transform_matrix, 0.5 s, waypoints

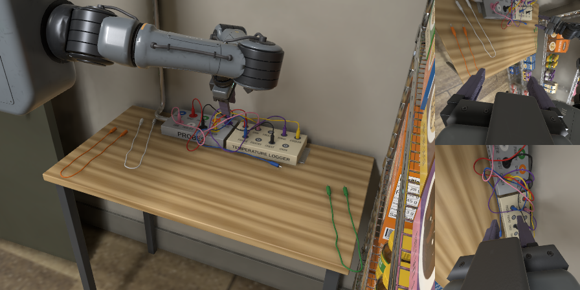R 487 -367 209, 42 5 -91, 91 1 42, 41. L 350 145 372, 3 -73 -68, -32 -65 69, 94. Base. Camera -647 -811 844, 77 33 -54, 39 -92 0
right matrix: -0.035 0.906 0.421 0.487 0.999 0.014 0.051 -0.367 0.040 0.423 -0.905 0.209; gripper: 0.041
left matrix: 0.947 -0.321 0.026 0.350 -0.201 -0.652 -0.731 0.145 0.252 0.686 -0.682 0.372; gripper: 0.094
base: 0.000 0.000 0.000

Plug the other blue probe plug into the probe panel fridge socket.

right matrix: -0.653 0.660 0.372 0.472 0.702 0.712 -0.029 -0.503 -0.284 0.242 -0.928 0.185; gripper: 0.052
left matrix: 0.947 -0.321 0.026 0.350 -0.201 -0.653 -0.730 0.145 0.252 0.686 -0.683 0.373
